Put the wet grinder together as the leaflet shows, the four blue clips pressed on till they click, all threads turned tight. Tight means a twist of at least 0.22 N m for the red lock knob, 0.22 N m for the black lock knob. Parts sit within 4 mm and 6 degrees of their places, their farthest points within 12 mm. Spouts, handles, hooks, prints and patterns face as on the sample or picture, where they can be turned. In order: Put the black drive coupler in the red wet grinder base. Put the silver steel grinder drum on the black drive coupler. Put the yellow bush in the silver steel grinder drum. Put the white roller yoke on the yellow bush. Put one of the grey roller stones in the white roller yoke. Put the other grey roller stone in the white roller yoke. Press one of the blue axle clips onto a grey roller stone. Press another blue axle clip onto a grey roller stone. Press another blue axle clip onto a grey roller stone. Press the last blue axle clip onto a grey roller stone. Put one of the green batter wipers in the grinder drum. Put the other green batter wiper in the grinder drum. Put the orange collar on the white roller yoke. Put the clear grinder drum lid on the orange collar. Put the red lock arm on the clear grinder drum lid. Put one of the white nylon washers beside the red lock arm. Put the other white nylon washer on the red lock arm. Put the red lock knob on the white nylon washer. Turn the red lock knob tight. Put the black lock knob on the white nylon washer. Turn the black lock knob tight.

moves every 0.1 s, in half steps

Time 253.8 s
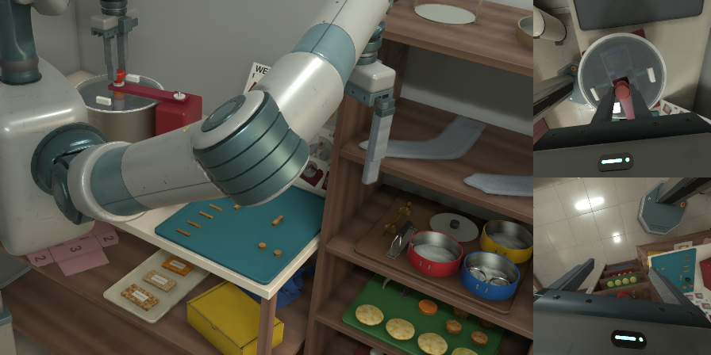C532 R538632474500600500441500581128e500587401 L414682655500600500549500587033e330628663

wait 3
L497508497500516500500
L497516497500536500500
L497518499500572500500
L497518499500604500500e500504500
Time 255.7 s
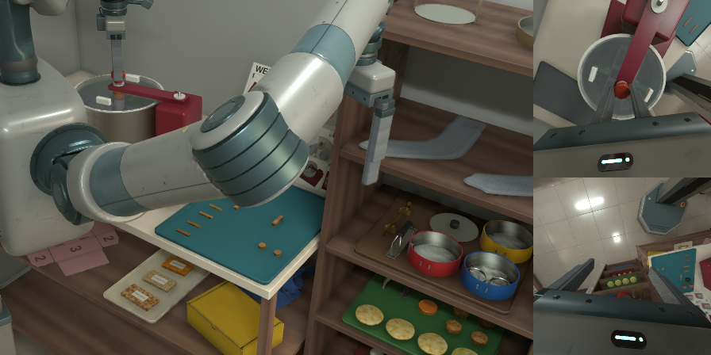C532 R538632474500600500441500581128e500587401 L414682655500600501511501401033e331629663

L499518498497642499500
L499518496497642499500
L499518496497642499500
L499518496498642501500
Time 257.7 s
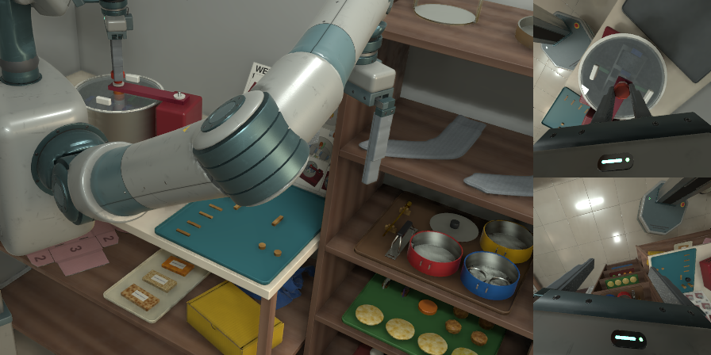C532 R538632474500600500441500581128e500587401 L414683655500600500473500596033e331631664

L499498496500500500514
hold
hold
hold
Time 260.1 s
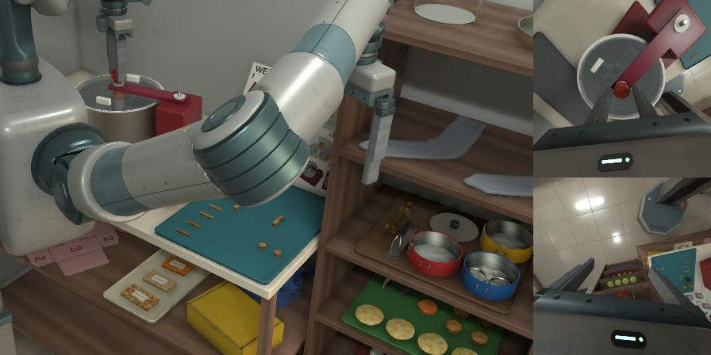C532 R538632474500600500441500581128e500587401 L414683655500600500560500420047e330629663

L497498499500362500500
L499498498500362500500e502492499
L499500498500362500500
L499498498500364500500
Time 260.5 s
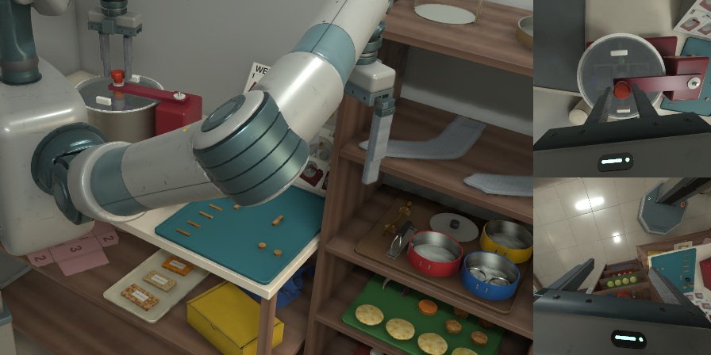C532 R538632474500600500441500581128e500587401 L414683655500600500599500486047e330628663

L497498497500364500500
L497498499500364500500e502494499
L497498499500362500500
L497498499500362500500
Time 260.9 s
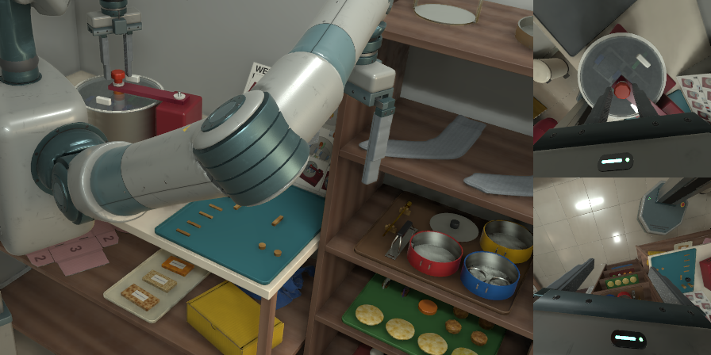C532 R538632474500600500441500581128e500587401 L414682655500600500580500560047e330628663

L497500499500386500500
L499500498500428500500
hold
hold
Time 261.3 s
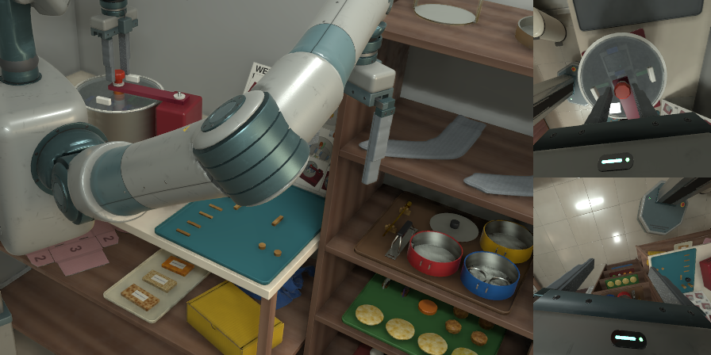C532 R538632474500600500441500581128e500587401 L414683655500600500549500587047e330628663

L497498499500498500472
hold
hold
hold
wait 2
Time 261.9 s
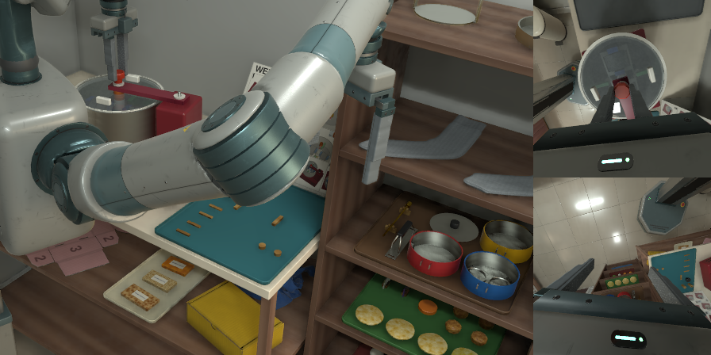C532 R538632474500600500441500581128e500587401 L414683655501600500549500587033e330628663

L497508499500516500500
L497516499500536500500e502498499
L497518499500572500500
L497518499500606500500
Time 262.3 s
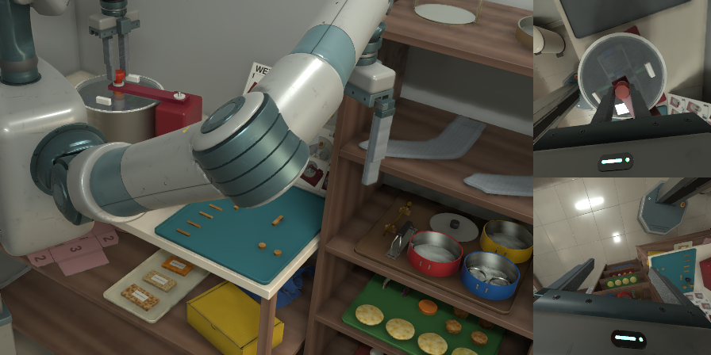C532 R538632474500600500441500581128e500587401 L414683655500600500568500573033e330627663

L497518499500628500500
L497518499500638500500
L497518499500640500500e498506501
L497518499500642500500
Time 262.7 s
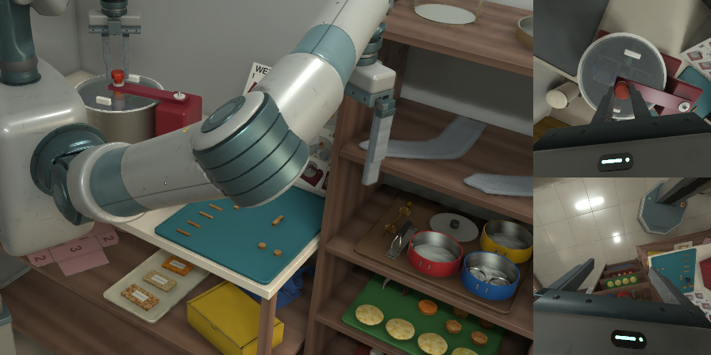C532 R538632474500600500441500581128e500587401 L414683655500600500600500505033e330628663

L497518499500642500500
L497518499499642498500
L497518499499642498500
L499518498499642498500e500510500
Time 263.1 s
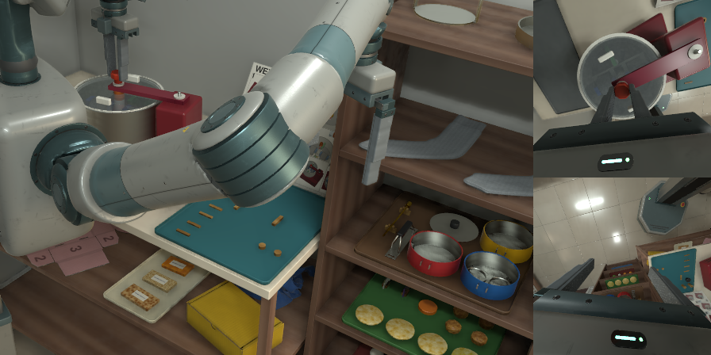C532 R538632474500600500441500581128e500587401 L414683655500600501573501432033e330629663

L499518498499642498500e497504499
L499518498497642499500
L499518498498642501500
L499518498498642501500
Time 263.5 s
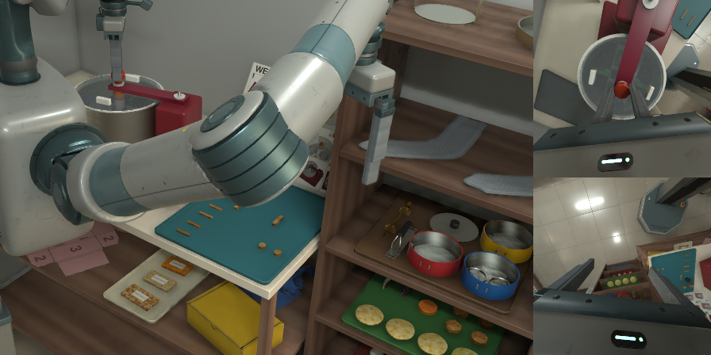C532 R538632474500600500441500581128e500587401 L414683655500600501501501400033e331629663

L499518498498642501500
L499518498498642501500e498508501
L499518496498642501500e498508501
L499518496498642501500e500504500
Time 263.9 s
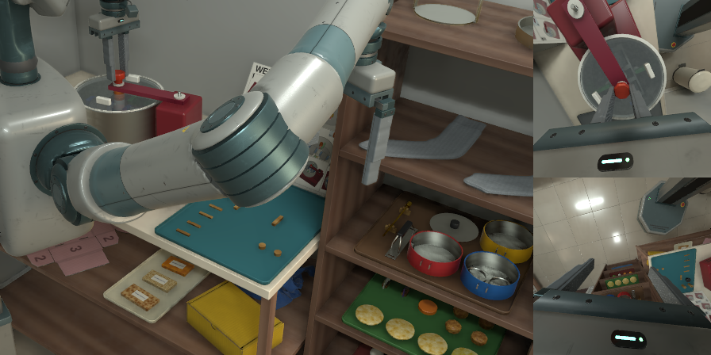C532 R538632474500600500441500581128e500587401 L414683655500600501429501429033e331630663

L499518496498642501500e498506501
L499518496498642501500e498506501
L499518496498642501500e498506501
L499518496498642501500
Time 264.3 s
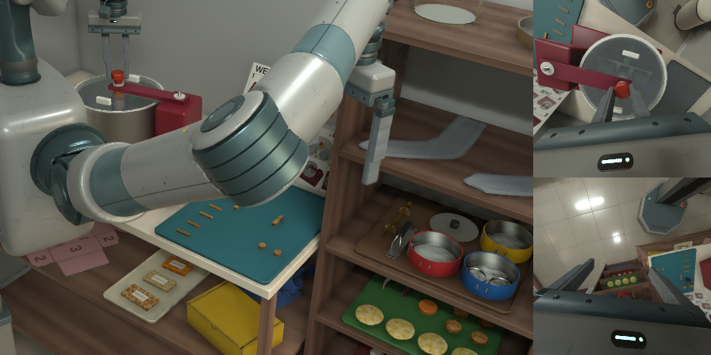C532 R538632474500600500441500581128e500587401 L414683655500600501400500502033e331630663

L499518496498642501500
L499518496498644501500
L499518496500644500500
L497516497500638500500e500506500
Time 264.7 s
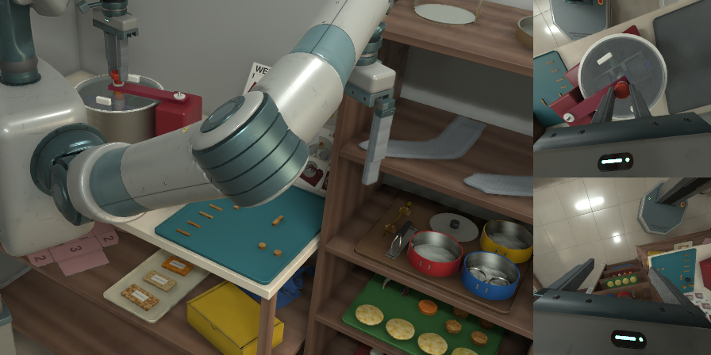C532 R538632474500600500441500581128e500587401 L414683655500600500432500574033e331631664

L497508497500612500500
L497500497498582501500
L497498497500548500500
hold
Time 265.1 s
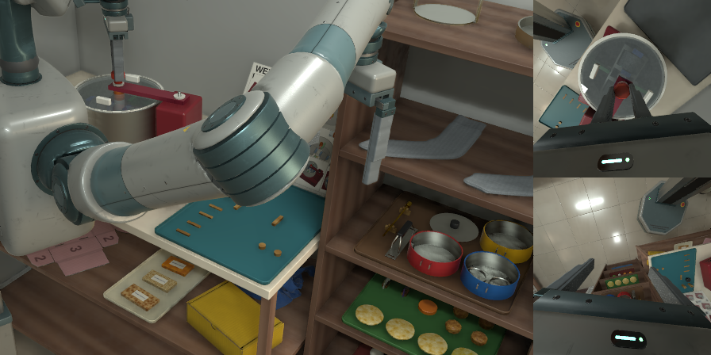C532 R538632474500600500441500581128e500587401 L414683655500600500471500596033e331631664

hold
L497498497500502500500
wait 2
L499494496
L499490496
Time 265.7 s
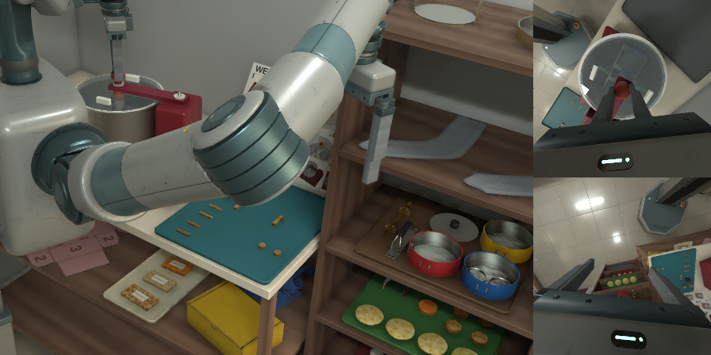C532 R538632474500600500441500581128e500587401 L414683655501600500473500596033e330631663

L499490496500498500500
L499490496500494500500
L499490496500492500500
L499490496500492500500
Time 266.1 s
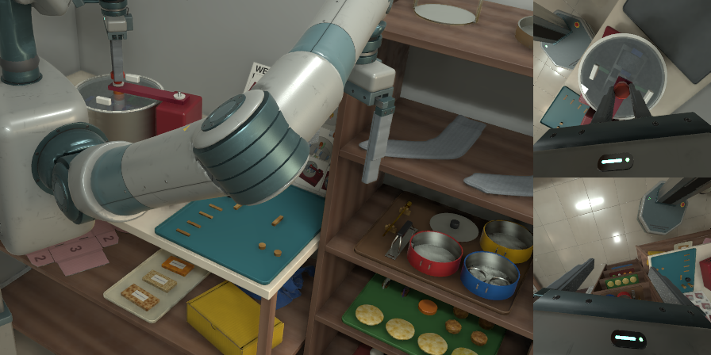C532 R538632475500600500441500581128e500587401 L414683655501600500471500596033e330631663

L499490496500492500500
L499490496498492501500
L499494496
L499496496
